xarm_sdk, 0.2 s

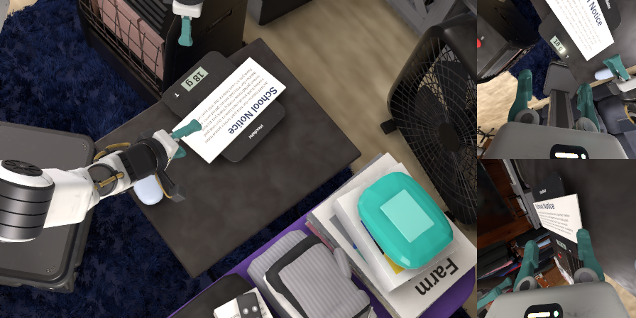R 495 33 736, 52 66 -55, -34 -43 -84, 60. L 473 204 887, 0 0 -100, 0 -100 0, 72. Camera 592 -464 1929, 1 37 -93, 99 15 7
right.set_servo_cartesian([495.1, 32.9, 736.1, -123.2, -0.2, -38.0])
right.set_gripper_position(711)
left.set_servo_cartesian([472.8, 204.4, 886.8, 180.0, 0.1, 0.0])
left.set_gripper_position(850)

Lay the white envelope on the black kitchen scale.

right.set_servo_cartesian([486.8, 22.8, 778.9, -123.1, -0.1, -37.9])
left.set_servo_cartesian([472.7, 204.3, 886.9, 180.0, 0.0, 0.0])
